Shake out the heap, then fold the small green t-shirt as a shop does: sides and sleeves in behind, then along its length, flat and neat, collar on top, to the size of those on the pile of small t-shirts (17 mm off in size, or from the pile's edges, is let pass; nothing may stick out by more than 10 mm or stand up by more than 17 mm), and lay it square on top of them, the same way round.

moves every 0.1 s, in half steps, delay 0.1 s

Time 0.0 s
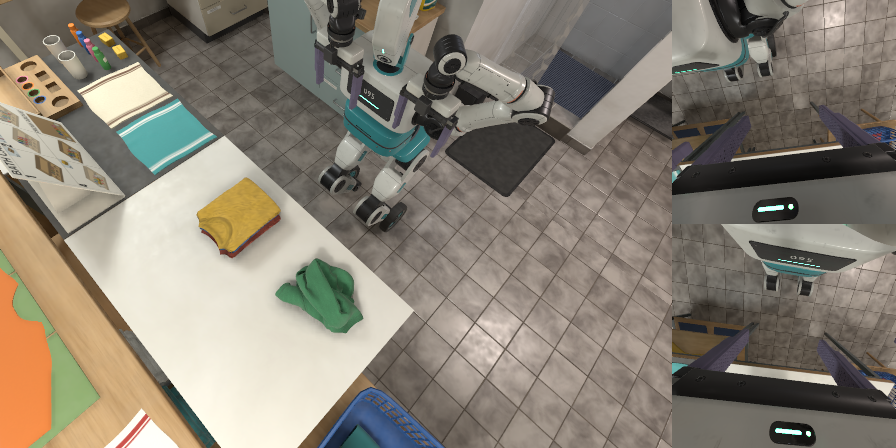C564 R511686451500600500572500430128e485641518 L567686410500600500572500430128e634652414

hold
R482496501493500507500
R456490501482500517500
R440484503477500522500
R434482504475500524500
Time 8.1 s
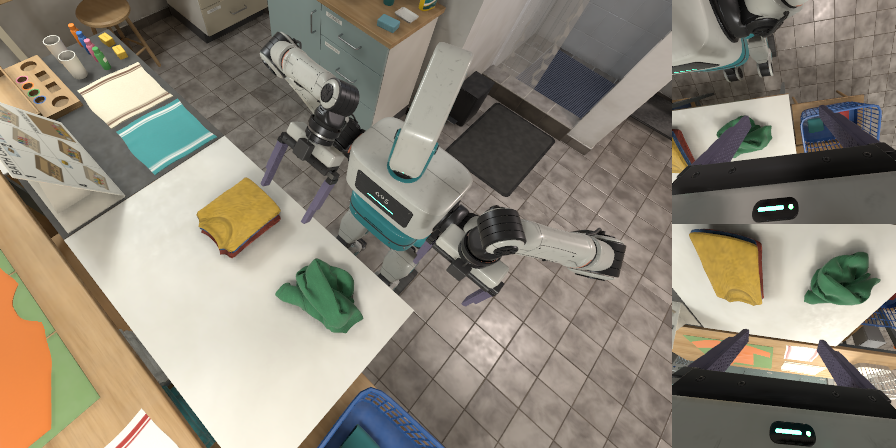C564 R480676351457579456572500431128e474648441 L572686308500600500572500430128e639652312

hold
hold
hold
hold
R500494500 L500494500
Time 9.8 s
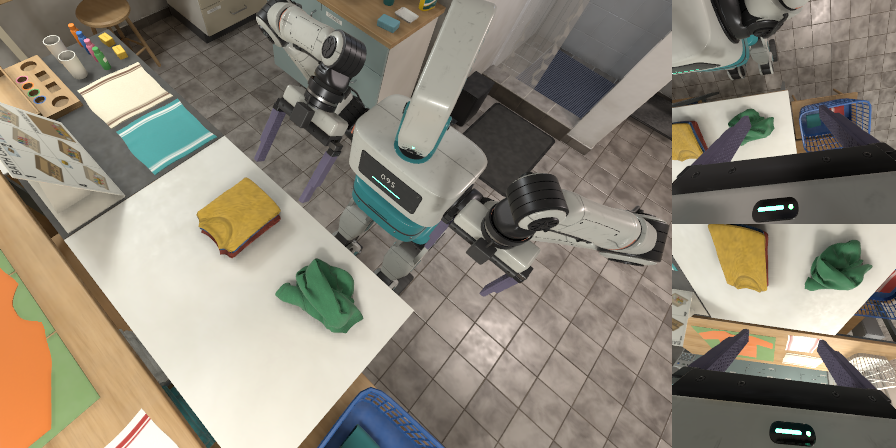C564 R480651351457579456572500430128e475626441 L572661308500600500572500430128e638630312

R500462500e500460500 L500462500e500460500
R500462500e498460500 L500462500e500460500
R500460500e498460500 L500460500e500460500
R500466500e498462502 L500466500e502462498
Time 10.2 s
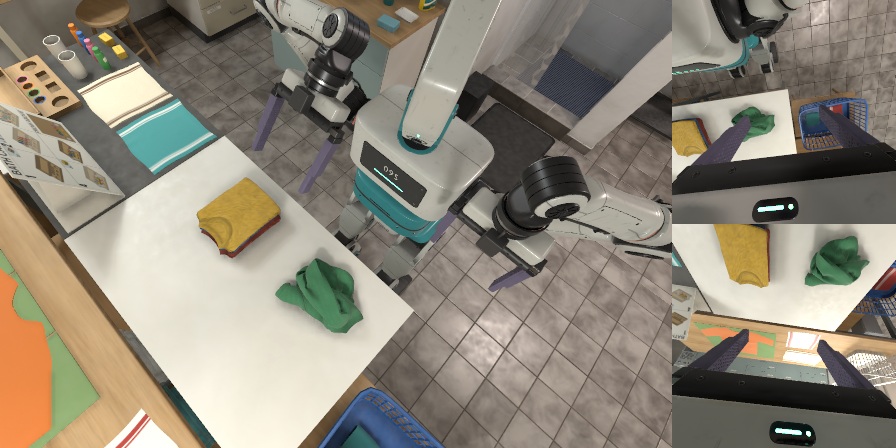C564 R480642351457579456572500430128e475617441 L572652308500600500572500430128e638621312

R500478500e496466503 L500478500e503468495
R500490500 L500490500
hold
hold
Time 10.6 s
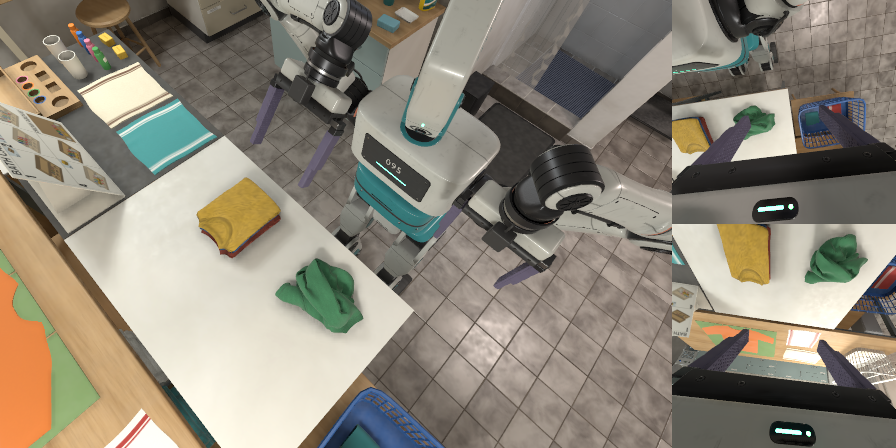C564 R480638351457579456572500430128e474610442 L572648308500600500572500430128e639614312

hold
hold
R498522486499512492495
R496546472500526486490
R497556466501530484500
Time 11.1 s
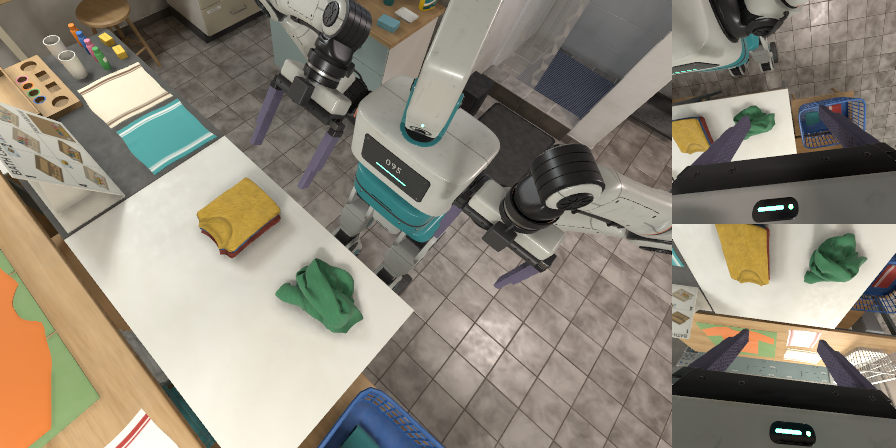C564 R480640350458580457569498428128e474611441 L572648309500600500572500430128e639614312

R497554468500530484485
R497554470499530482500e504498463
R497552468499528482495
R497552468499528482500
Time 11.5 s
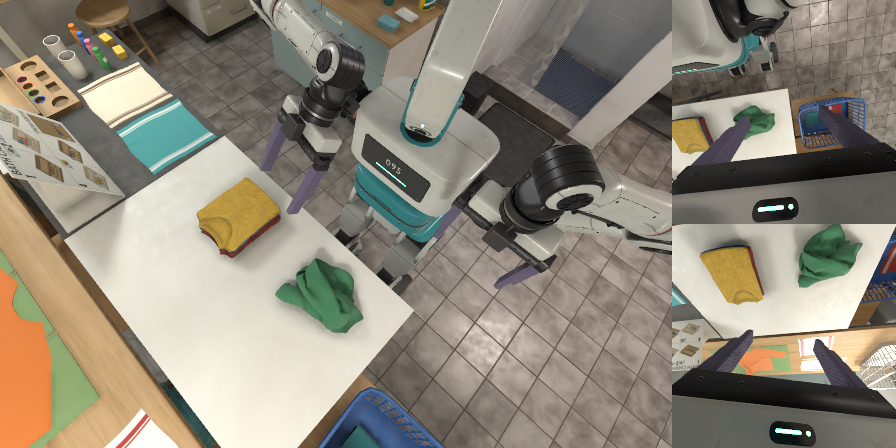C564 R479652342459585468550491414113e475610431 L572648308500600500572500430128e639614312

R499554466500528484494
R499552468500528484500
R499552468500530484495
R497552468497530482500
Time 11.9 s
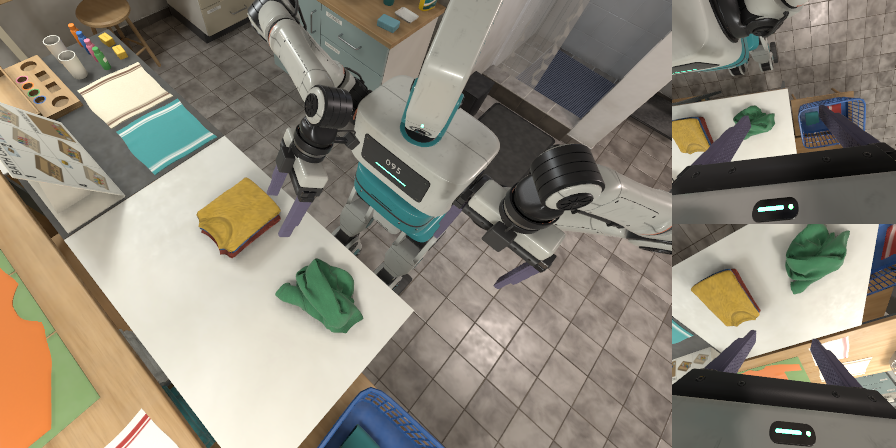C564 R479664335465590476528486405102e475611421 L572648308500600500572500430128e639614312

R499554466497528482495e500512462
R499552468500528484500
R499552468500528484495
R501552465499528482500
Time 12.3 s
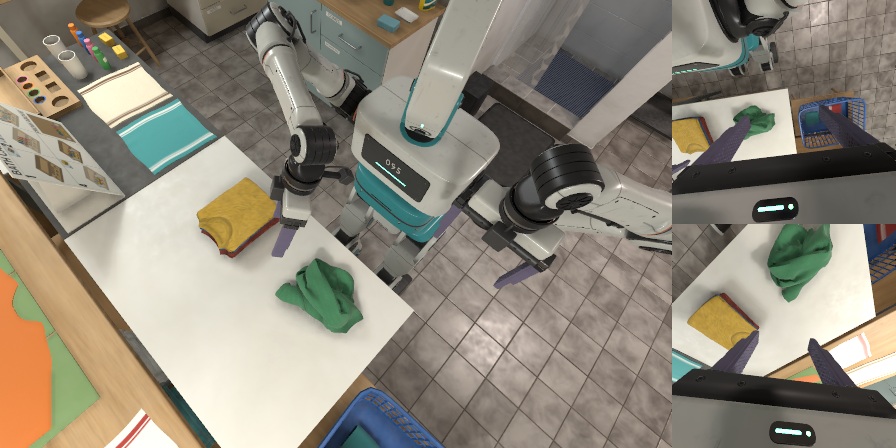C564 R478676328472594483503483401092e475614411 L572648308500600500572500430128e639614312

R499552466499530482495
R499552466498530484500
R501552465498528484495
R499552468500528484500 L500500500
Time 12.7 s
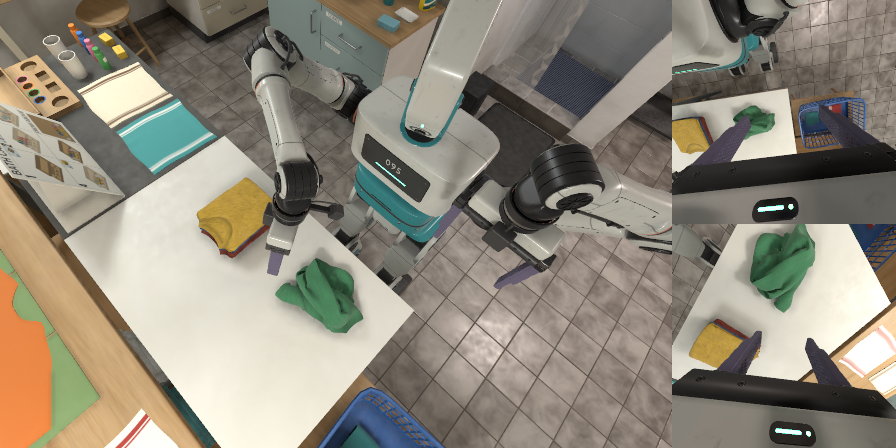C564 R478688320482598488479484404082e473620402 L572648308500600500572500430128e639614312

R499556468500528484495
R503568479502530486500e497530468
R503582491504530489495e496530472
R506588497507530491500e494534473
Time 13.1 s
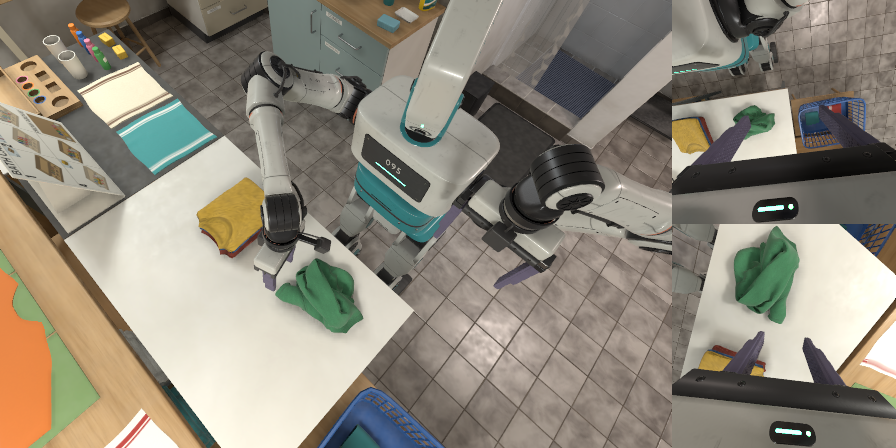C564 R478701314491599492456489411072e472627393 L572648308500600500572500430128e639614312

R506590497507530491494e493538471
R504590497507530491500e492542473
R504584497505526491500e492542475
R504550497503516493500
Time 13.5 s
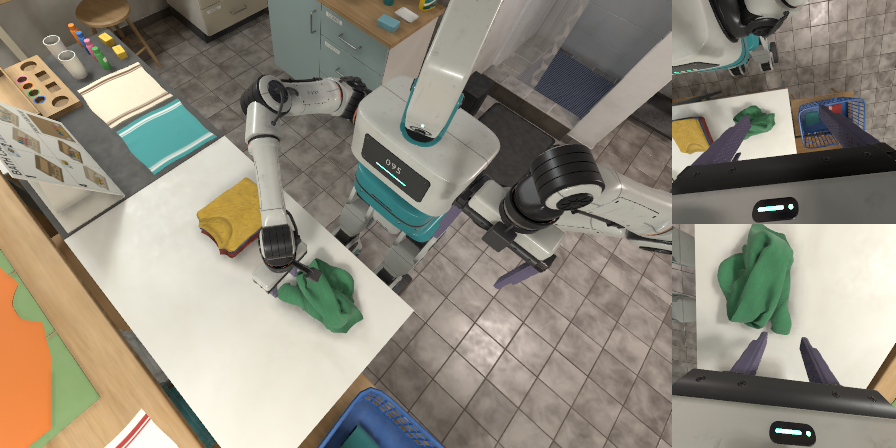C564 R479721313497600499436498424061e471636387 L572648308500600500572500430128e639614312

R502516500
hold
hold
R500532498
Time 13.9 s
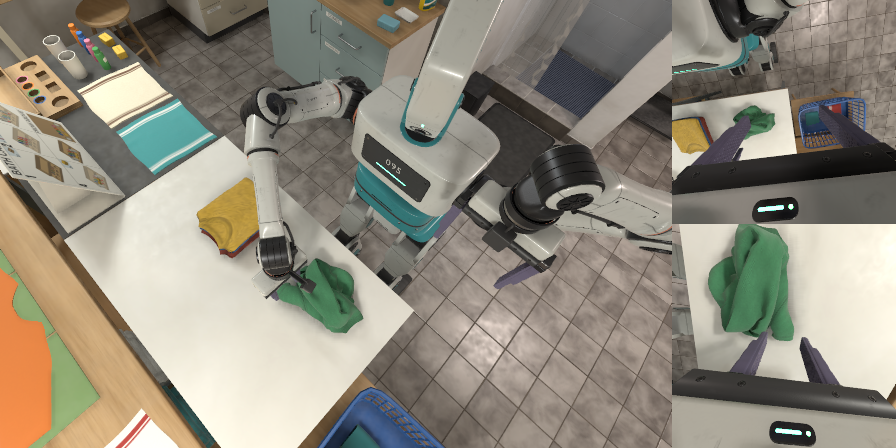C564 R480728313500600501430501428061e470640385 L572648308500600500572500430128e639614312

R501566494
R503582493
R501576496
R502554498
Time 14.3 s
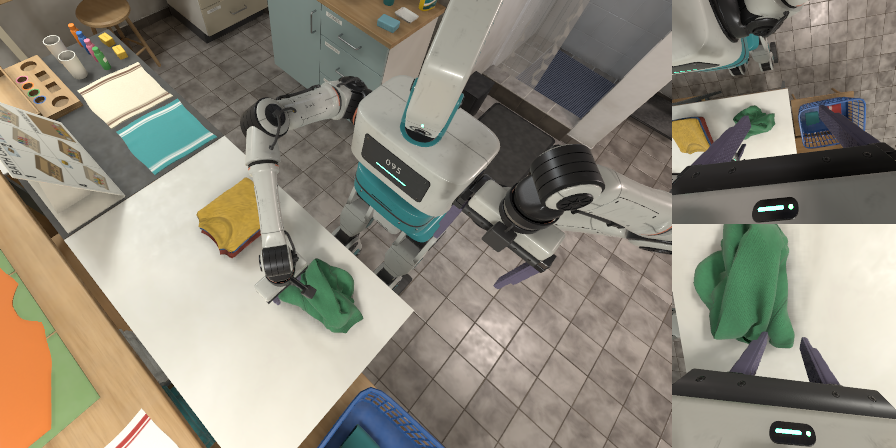C564 R480739312500600501430501428061e470646382 L572648308500600500572500430128e639614312

R502532500
R500514500
hold
hold
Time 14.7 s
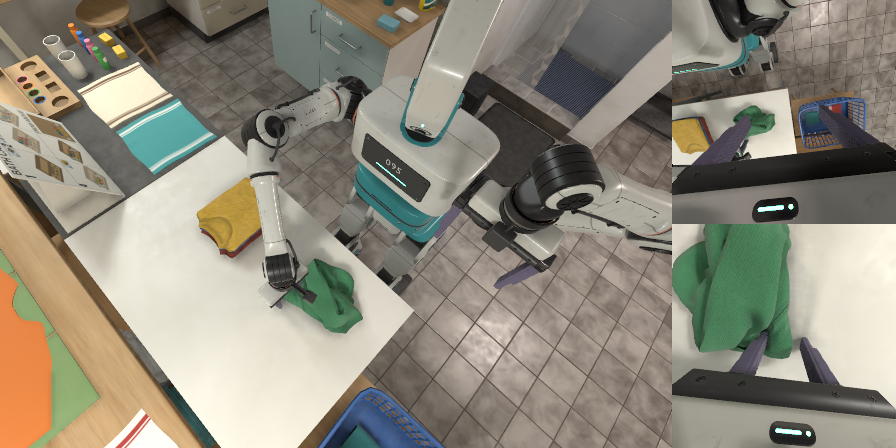C564 R480748312500600501430501428061e469650380 L572648308500600500572500430128e639614312

hold
R500500500498500500488
hold
hold
hold
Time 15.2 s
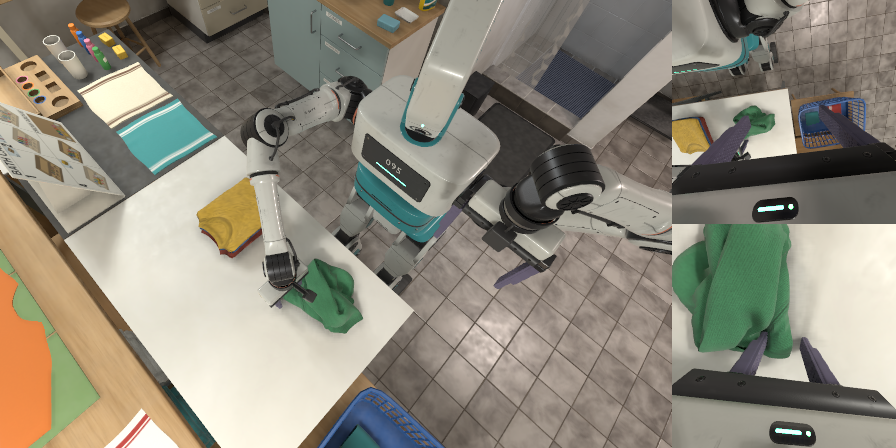C564 R480748312500600500430500428061e469650380 L572648308500600500572500430128e639614312

hold
hold
R500502500500500500488
hold
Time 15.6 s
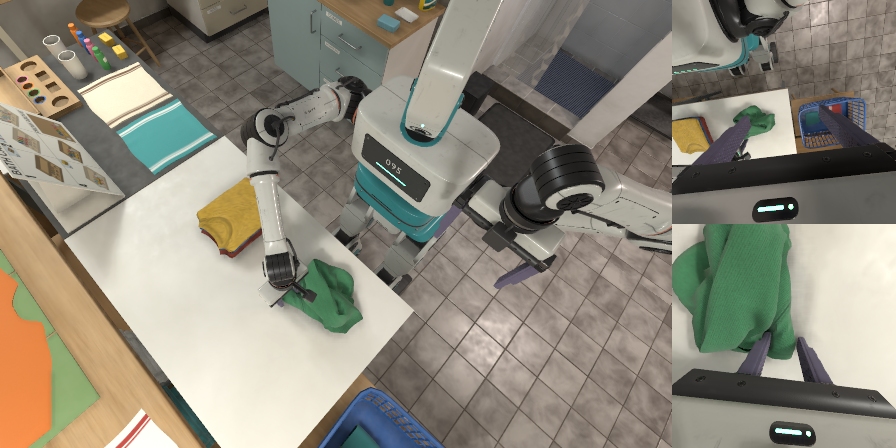C564 R480748312500600500430500428040e469650380 L572648308500600500572500430128e639614312

R500500498500500502490
R500500498500500502490
R500500500500500500496
hold
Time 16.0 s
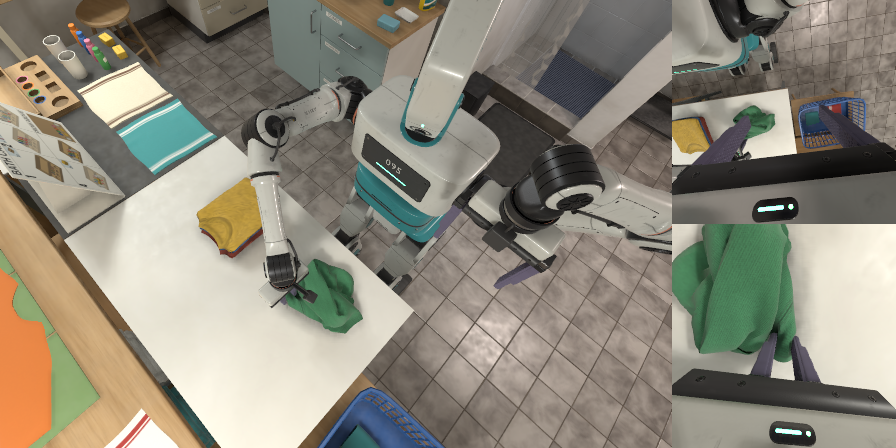C564 R480748312499600500430500428027e469650380 L572648308500600500572500430128e639614312

hold
R500500500
hold
hold
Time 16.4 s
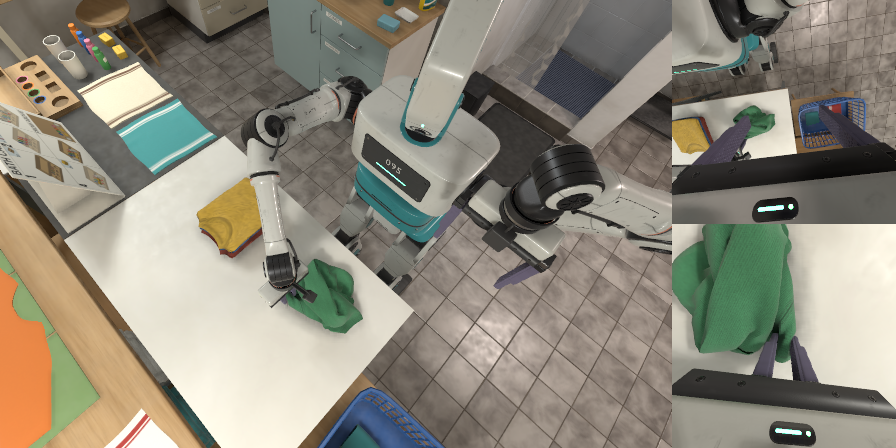C564 R480748312500600500430500428024e469650380 L572648308500600500572500430128e639614312

R500500500500500500490
hold
R500500500500500500497
hold
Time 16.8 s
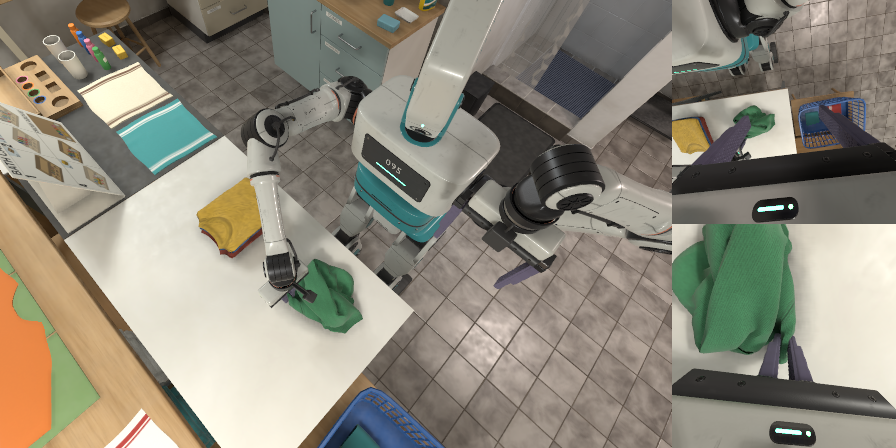C564 R480748312500600500430500428012e469650380 L572648308500600500572500430128e639614312

R500500500500500500494
R500500500500500500494
hold
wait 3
R505458495495490507500
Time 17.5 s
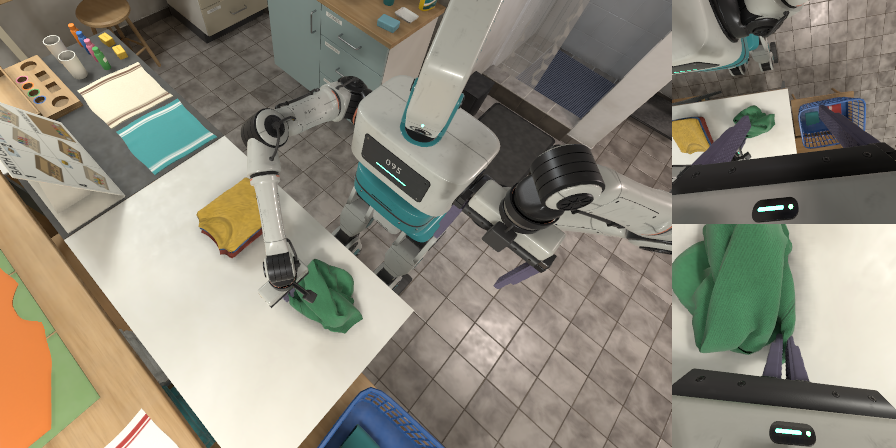C564 R480748312500600500430500428007e469650380 L572648308500600500572500430128e639614312

R511416490492482511500e517436518
R515398490490478514500
R515402492490476514500
R513402490488478514500
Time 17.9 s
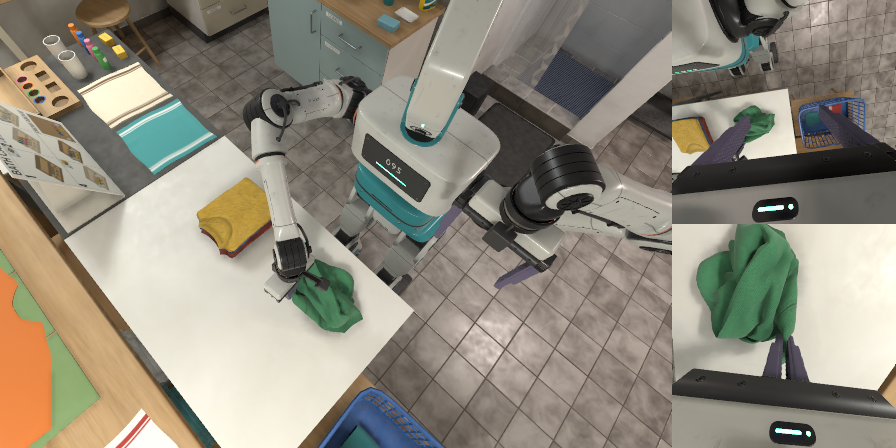C564 R483730310492599493441489420007e472639383 L572648308500600500572500430128e639614312

R512404488488478516500
R511414492493478517500
R507428495495476519500e529458516
R503436493495476521500
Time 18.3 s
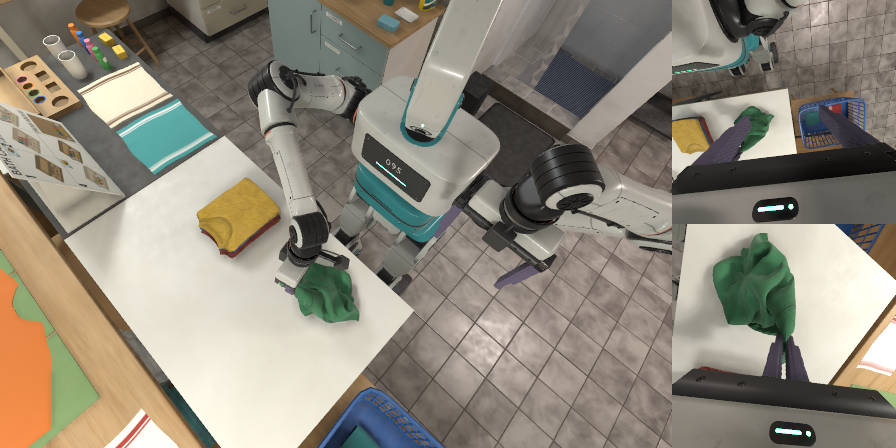C564 R485710308482597483458477412007e476628389 L572648308500600500572500430128e639614312

R503434493495478521500
R505434495495478521500
R505434495495476523500
R505434495495476523500
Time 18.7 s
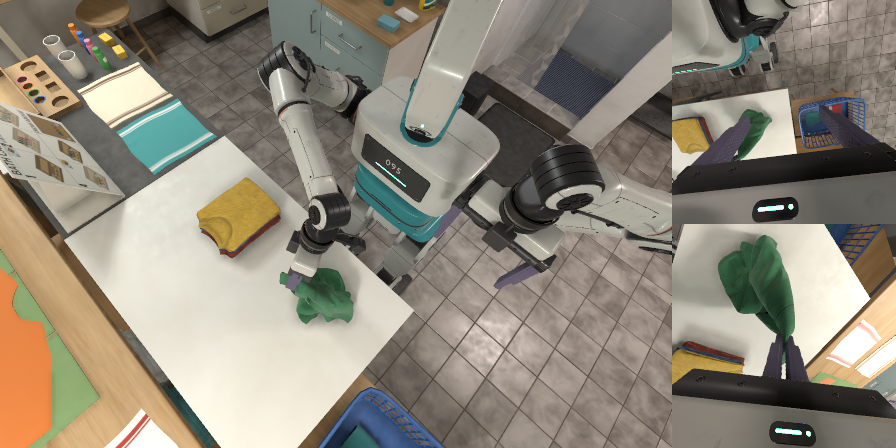C564 R486696307470592475479468408007e482620393 L572648308500600500572500430128e639614312

R505434493495476521500
R505432493495478521500
R505432493495478521500e522472523
R507432493495476521500e520474525
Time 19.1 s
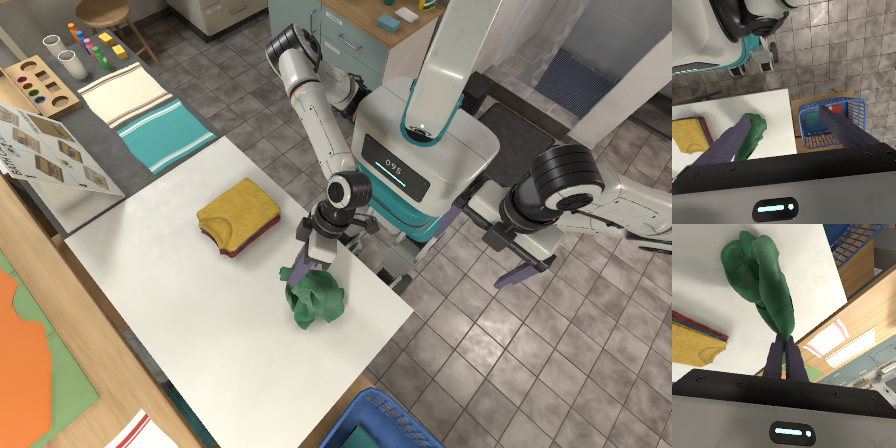C564 R487681306460585465501463407007e486614398 L572648308500600500572500430128e639614312

R507434495495476521500e516478526
R505434495495478521500
R505432493495478523500
R501432494496478525500
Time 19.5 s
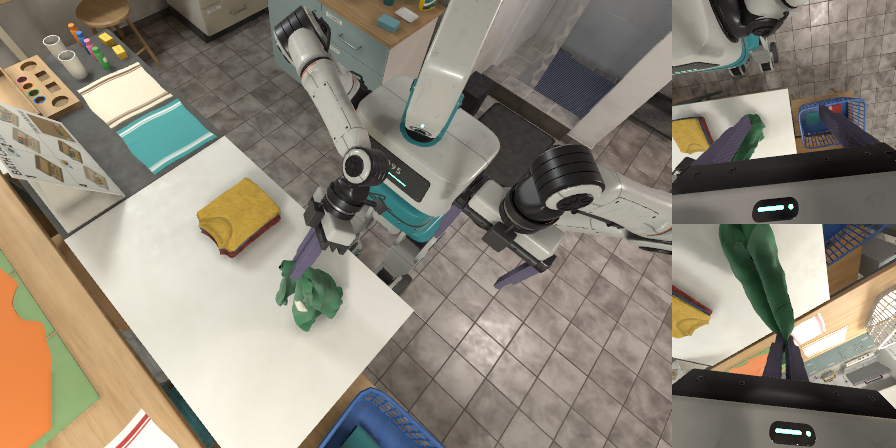C564 R489666304454576455524462411007e490609403 L572648308500600500572500430128e639614312

R497432496496480525500
R495430497498482527500
R495430497498482527500
R497430494496482527500e512486524
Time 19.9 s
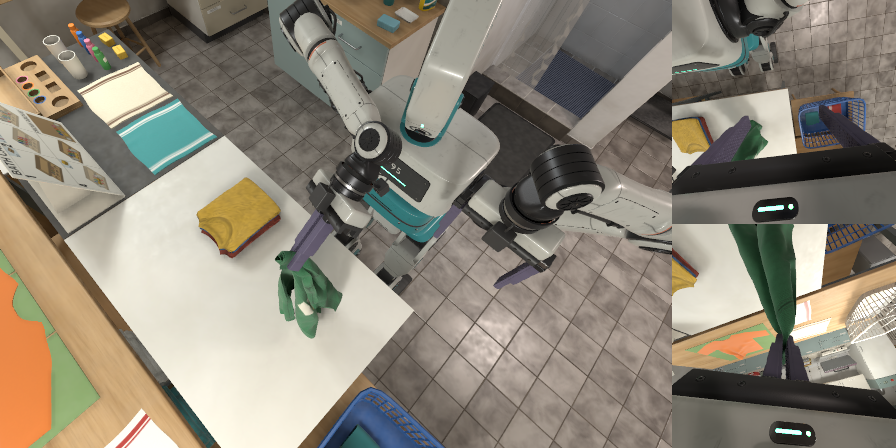C564 R488651303448566446545467417007e492606408 L572648308500600500572500430128e639614312

R495430497496482527500
R495432497498480529500e493496517
R495432497498480529500e484502515
R495432497496482527500
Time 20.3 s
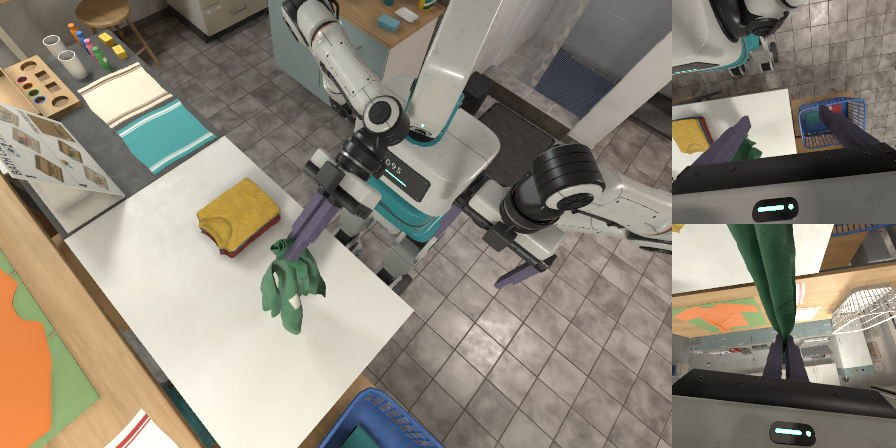C564 R488635303444553436562477425007e493604412 L572648308500600500572500430128e639614312

R499430496496482527500e488500516
R499430496496482527500e481504511
R497432496496482527500e484504513
R497430496496480527500e491500520
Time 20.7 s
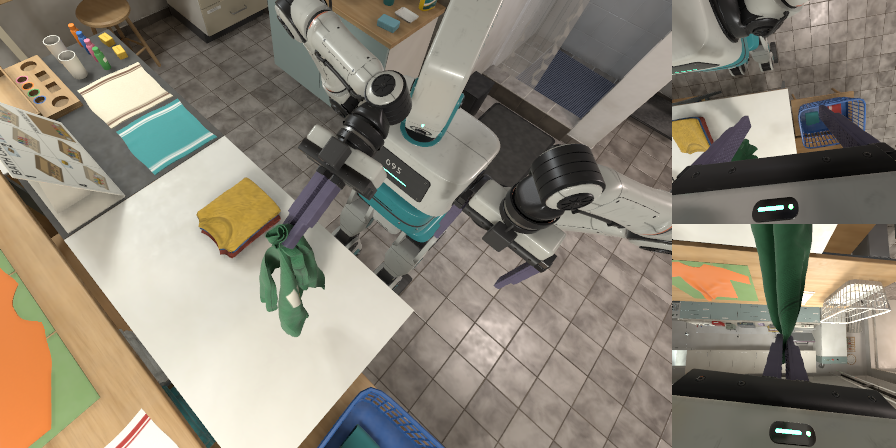C564 R487620302444540428576489435007e489604416 L572648308500600500572500430128e639614312

R499434496498482525500
R502460498499490516500
R500488500
hold
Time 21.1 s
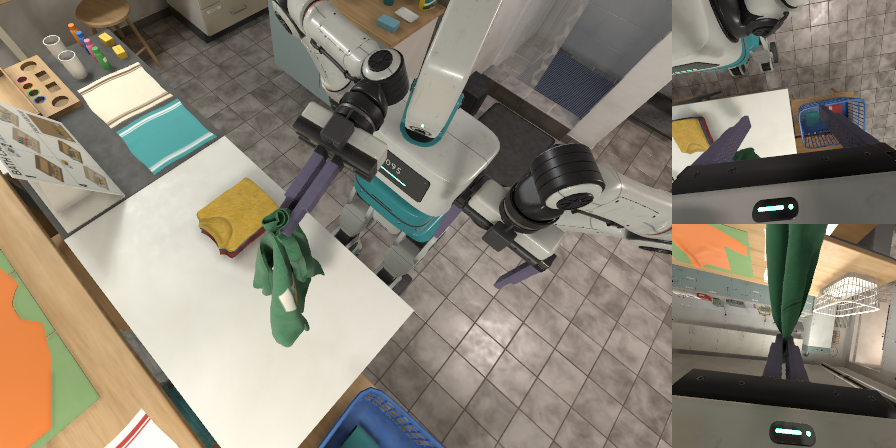C564 R487609301446531422583500444007e488604419 L572648308500600500572500430128e639614312

R500500500
hold
hold
hold
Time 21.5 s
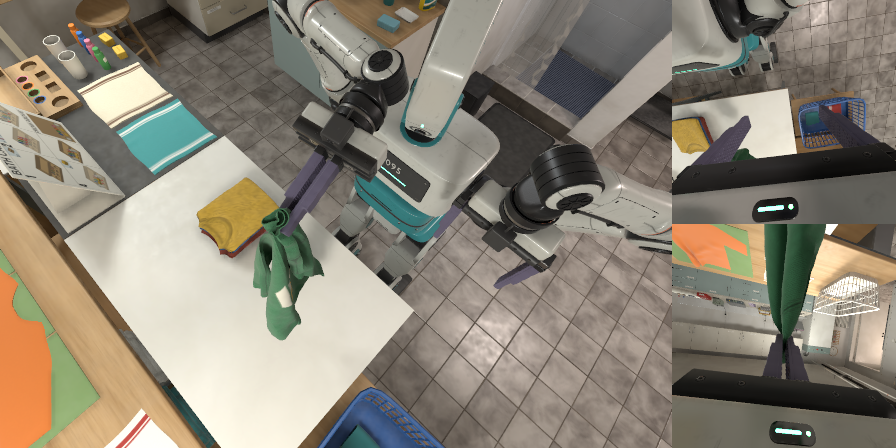C564 R487609301446531422582500443007e488604419 L572648308500600500572500430128e639614312

hold
hold
hold
hold
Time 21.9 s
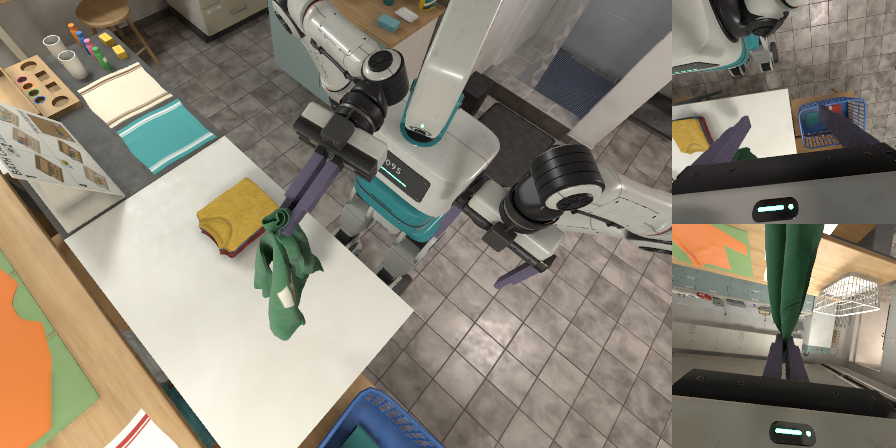C564 R487609301446531422582500443007e488604419 L572648308500600500572500430128e639614312

hold
hold
hold
hold
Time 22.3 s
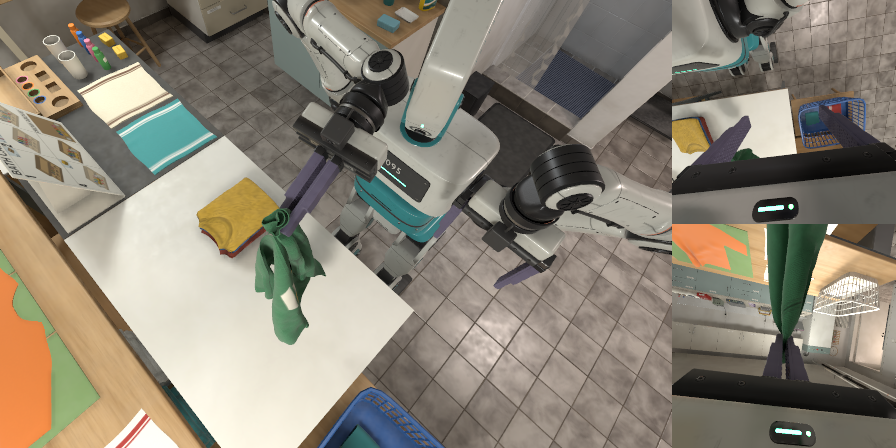C564 R487609301446531422582500443007e488604419 L572648308500600500572500430128e639614312

hold
hold
hold
hold
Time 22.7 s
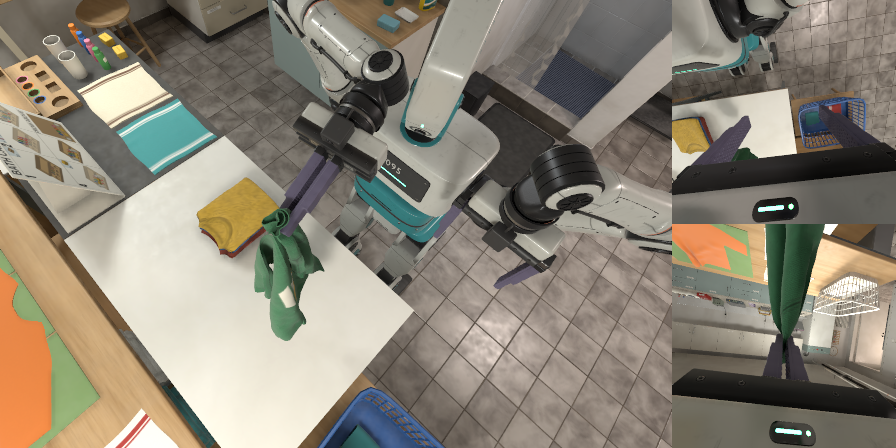C564 R487609301446531422582500443007e488604419 L572648308500600500572500430128e639614312

hold
hold
hold
hold
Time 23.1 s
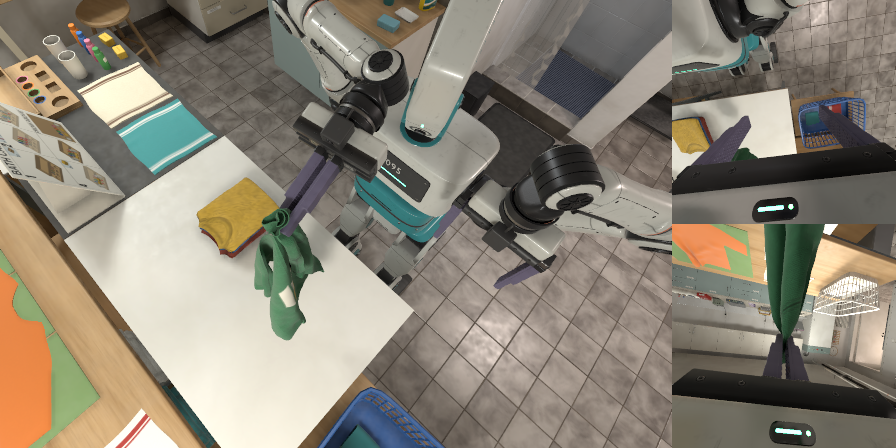C564 R487609301446531422582500443007e488604419 L572648308500600500572500430128e639614312

hold
hold
hold
hold
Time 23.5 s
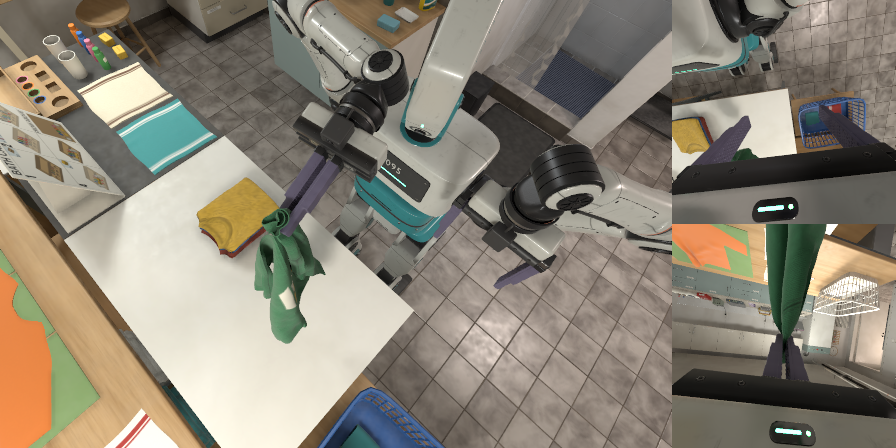C564 R487609301446531422582500443007e488604419 L572648308500600500572500430128e639614312

hold
L489510496501490508497
L478518491505478517494
L476522488505474521500
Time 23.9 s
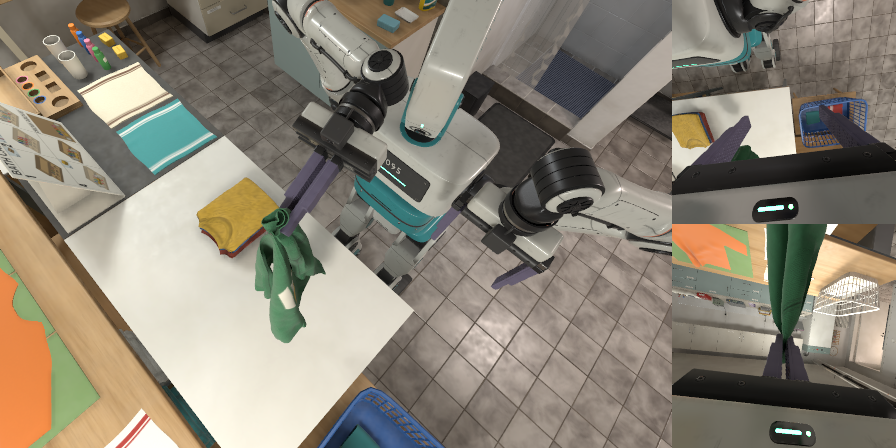C564 R487609302446531422582500443007e488604419 L570650308496600501575504434128e640615312

L478522487505474521492
L476520488505474521500
L474520488505474521496
L476518488505474521500
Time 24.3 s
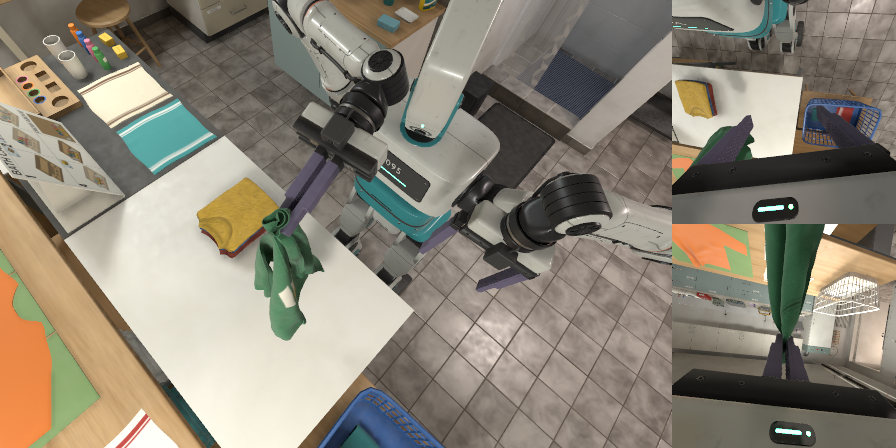C564 R487609301446531422582500443007e488604419 L565654305479598503585519451115e645620309

L478520487505474521497
L476520488505476521500
L476518488505476519497
L477518485505474519500
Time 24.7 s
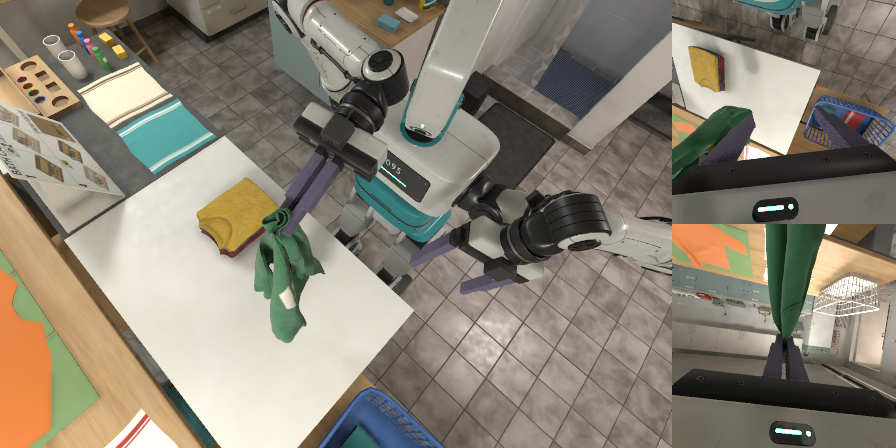C564 R487609301446531422582500443007e488604419 L559659302464593501589535469109e651627307

L477520485503474522497
L477520485503474522500
L477518485505474519497
L477518485505474519500
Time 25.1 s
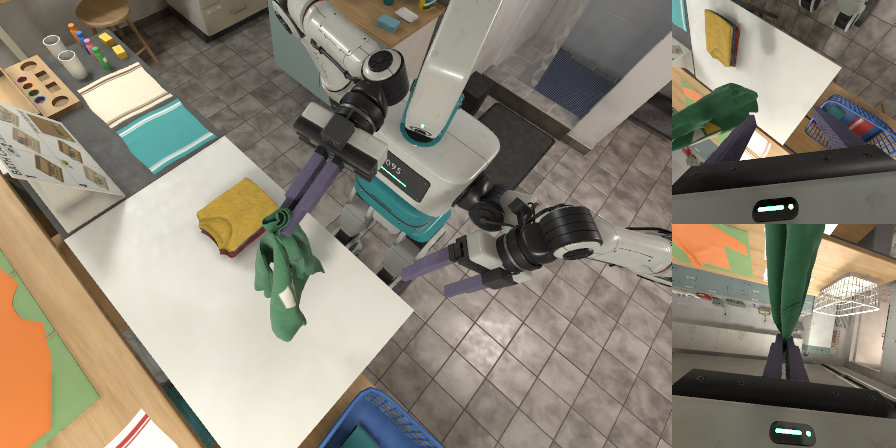C564 R487609301446531422582500443007e488604419 L554663299450586495586550489103e656635305

L477518483505476521496
L479518483505476521500
L479518483505474519497
L477518485503474520500
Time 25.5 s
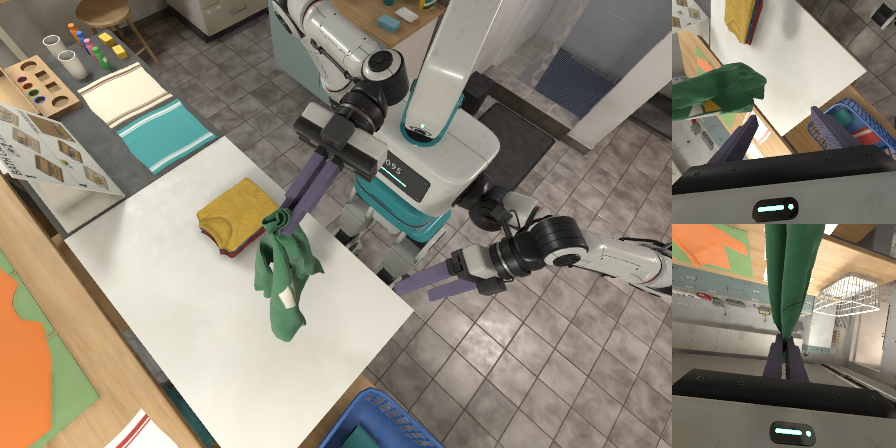C564 R487609301446531422582500443007e488604419 L549667295438578488578563507096e660643303

L480516487505476521500
L483514495517484518500
L484512502526492514496
L485512506530494513500
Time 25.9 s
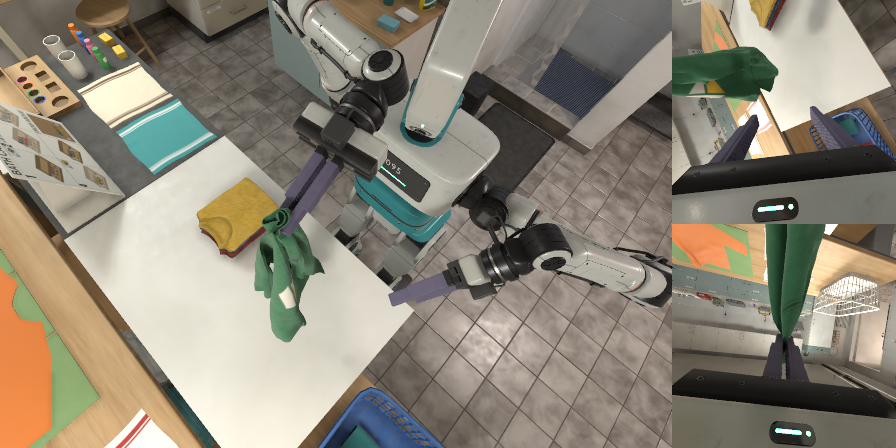C564 R487609301446531422582500443007e488604419 L545671293430570485566571525092e661652300

L487512506532496513500
L487510506530496513500
L485510506530496513496
L485510506530496513500
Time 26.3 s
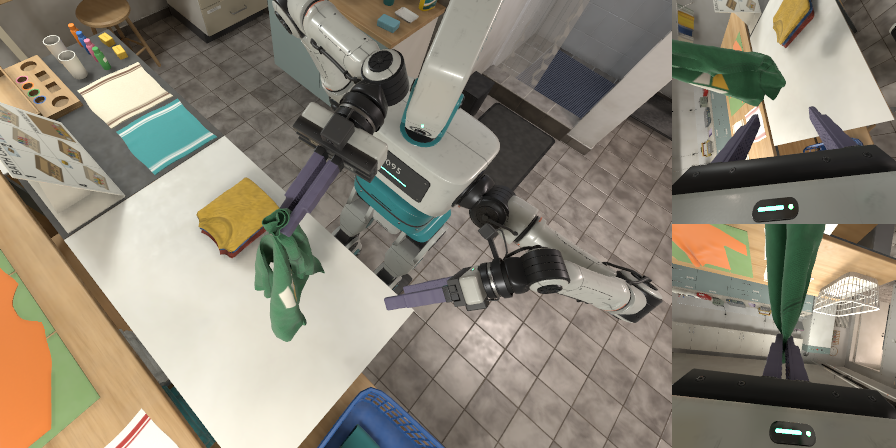C564 R487609301446531422582500443007e488604419 L542673295423564499557569544088e660664296

L486510504530496513500
L486510504532496513500
L486510504532496513495
L487510506530494511500
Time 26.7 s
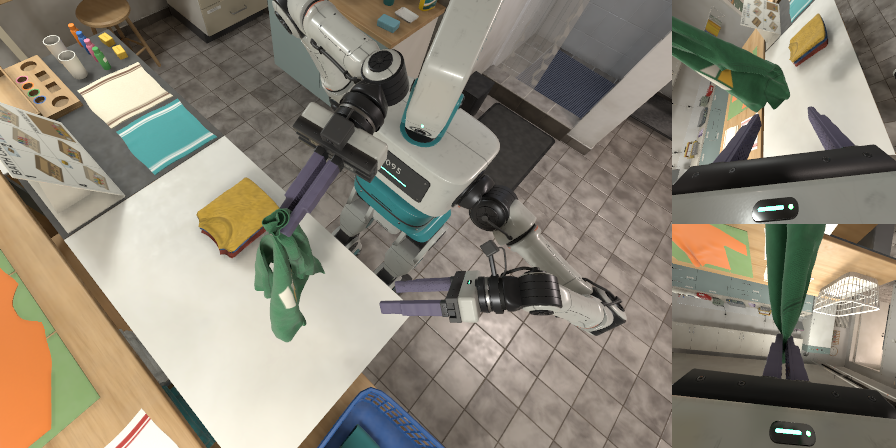C564 R487609301446531422582500443007e488604419 L538675296417554511548562562083e656681291

L487508506530494511500
L486508504530496513500
L486508504530496513496
L486508504530496513500
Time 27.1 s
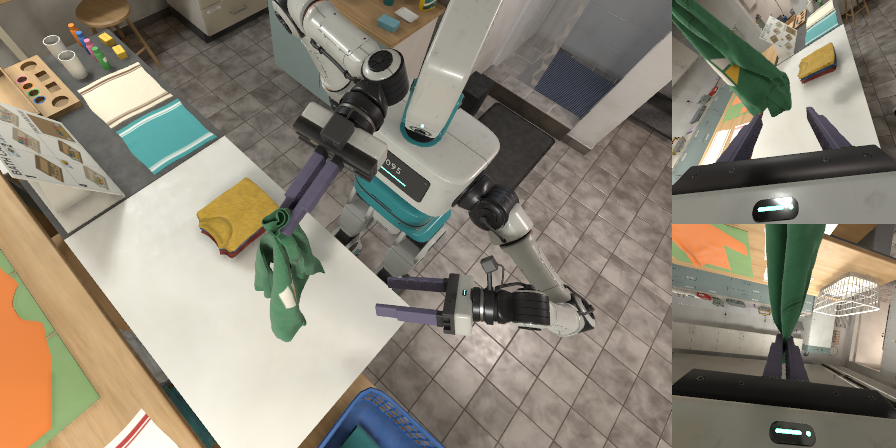C564 R487609301446531422582500443007e488604419 L535677297411542520540549577079e652696292

L486508504530496513500
L486508502530496513500
L486506502530494513496
L486506502530494513500
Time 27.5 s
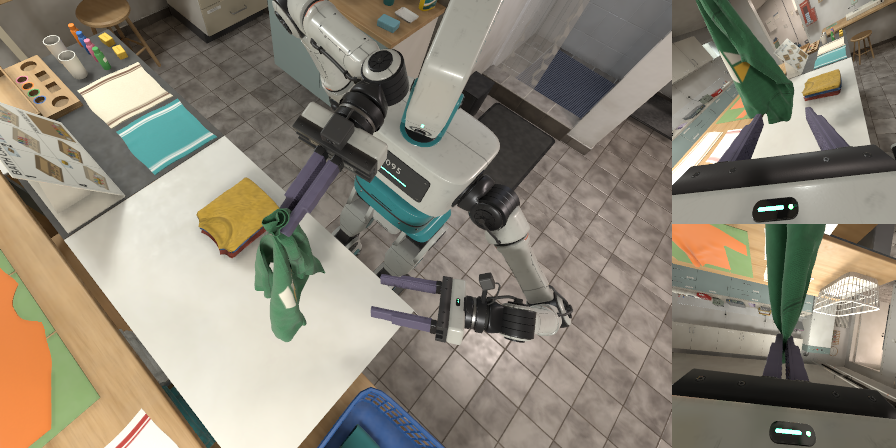C564 R487609301446531422582500443007e488604419 L532679298407527525533533588075e649709297

L486508502530496513500
L486508502530496513500
L488506502532496513496
L488506502530496513500
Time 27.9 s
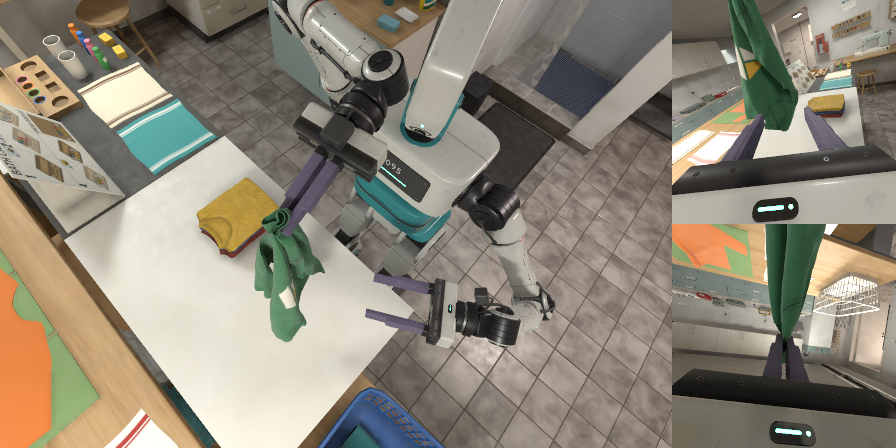C564 R487609301446531422582500443007e488604419 L529680298404511526527514595071e647720304

L488508500528496512500
L492506499517498507500
hold
hold
